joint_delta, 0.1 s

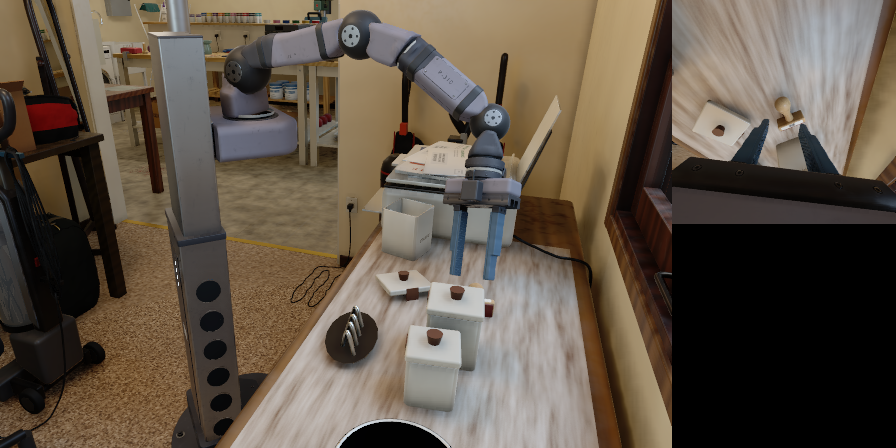R joints 54 68 57 -34 54 -53, 300 -548 800, -31 -35 -88, 36 -90 23, 55. Torso joints 790. Camera -254 -1158 1232, 39 83 -40, 91 -42 0

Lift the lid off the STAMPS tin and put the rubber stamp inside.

R476521483448524477500
